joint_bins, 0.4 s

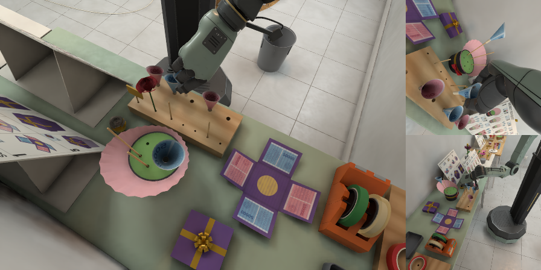R joints -29 15 92 -46 -99 25, 573 96 941, -21 -50 -84, 94 -33 -4, 20, tips 20 29 149, 20 84 150, 8 53 76, -13 50 68. Torso joints 749. Camera 944 165 1369, -46 -2 -89, -11 99 4

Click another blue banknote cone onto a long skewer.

152 163 108 138 131 98 12 128 128 128 128 128 128 128 128 128 128 128 128 128
